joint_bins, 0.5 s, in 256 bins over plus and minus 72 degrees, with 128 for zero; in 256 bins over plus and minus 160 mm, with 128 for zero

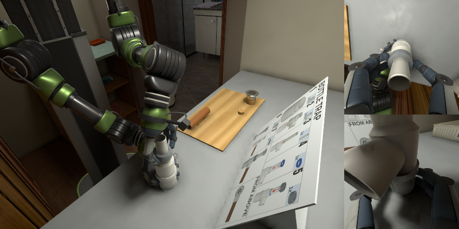R joints -51 17 28 -153 -35 -97, 526 108 25, 95 -9 -30, -10 -99 -1, 49, tips 0 -34 145, 12 32 146, -12 33 146. L joints -7 6 94 32 -77 125, 533 106 142, -1 1 -100, 47 -88 -1, 51, tips 0 33 145, 12 -35 147, -12 -35 146. Torso joints 768. Base. Camera 890 -50 544, -70 40 -59, 55 83 -10

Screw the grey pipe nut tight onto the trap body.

128 128 128 128 128 128 70 128 128 128 128 128 128 128 128 128 130 130 125 137 119 109 64 128 127 129 128 131 128 128 131 128 128 128 128 128
